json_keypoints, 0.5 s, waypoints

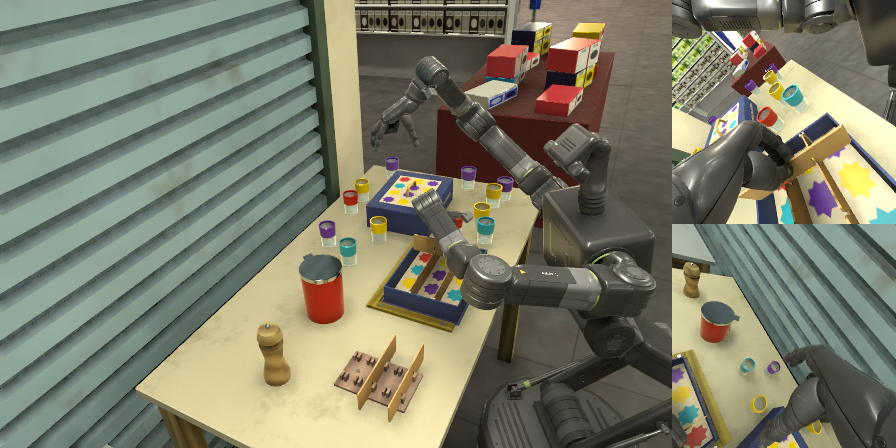R 520 -255 391, 0 0 -100, 100 0 0, 96, tips 15 -12 123, 23 106 124, 6 106 125, -10 40 66, -21 39 60. L 384 -149 108, -3 -6 -100, 50 86 -6, 0, tips 15 -41 124, 24 -54 125, 5 -54 125, -10 -43 56, -22 -42 51. Base. Camera 658 1107 970, 4 -85 -52, -100 1 -8
{"right": {"points": [519.8, -255.3, 510.6, 461.6, -255.2, 390.7, 577.6, -255.4, 390.5], "thumb": [15.0, -12.3, 123.0], "index": [23.2, 105.5, 124.3], "middle": [6.1, 106.3, 125.3], "ring": [-10.1, 40.2, 66.4], "little": [-21.1, 39.3, 59.6]}, "left": {"points": [387.8, -142.7, 227.4, 388.9, -140.7, 107.0, 378.9, -158.0, 108.3], "thumb": [14.6, -40.8, 124.3], "index": [24.0, -53.9, 125.4], "middle": [5.3, -53.8, 124.9], "ring": [-10.2, -42.7, 55.6], "little": [-22.0, -41.7, 50.9]}, "base": [0.0, 0.0, 0.000]}

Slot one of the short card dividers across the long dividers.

{"right": {"points": [519.7, -255.4, 510.7, 461.4, -255.3, 390.8, 577.4, -255.4, 390.6], "thumb": [14.9, -12.0, 123.1], "index": [23.1, 105.6, 124.3], "middle": [5.9, 106.3, 125.3], "ring": [-10.2, 40.2, 66.6], "little": [-20.8, 39.3, 59.6]}, "left": {"points": [389.0, -142.8, 201.0, 389.9, -141.4, 80.6, 379.7, -158.8, 82.0], "thumb": [16.7, -58.6, 116.9], "index": [21.6, -45.3, 122.3], "middle": [5.1, -45.1, 120.3], "ring": [-10.5, -42.2, 56.1], "little": [-21.3, -40.9, 51.8]}, "base": [0.0, 0.1, 0.000]}
